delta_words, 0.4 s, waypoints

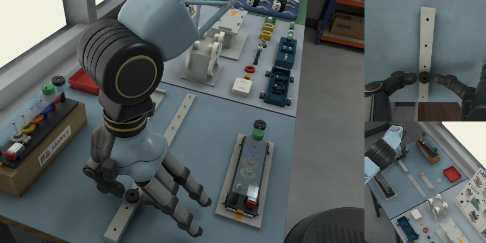R -50 482 332, 4 100 -1, 95 -4 -32, 33, tips 0 -29 158, 30 124 158, 0 27 161, -30 124 157. Camera 502, 5 66 75, 100 -8 0

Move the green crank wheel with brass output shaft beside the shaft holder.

R right 2 up 27 away 1 cw 4 open 1t500500500i500501499m500500500r500500500
